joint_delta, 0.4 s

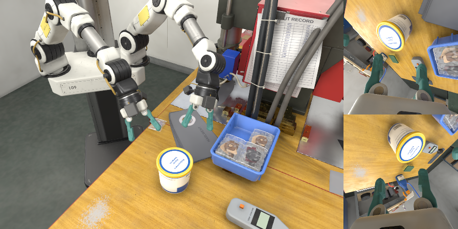R joints -41 38 -12 77 4 27 40, 583 138 204, 56 26 -79, 5 94 34, 72. L joints 42 38 28 81 16 47 -29, 593 303 204, 46 -33 -83, 5 94 -34, 72. Torso joints 567. Camera 1123 88 737, -73 18 -65, 24 97 0

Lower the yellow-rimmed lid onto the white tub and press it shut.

done
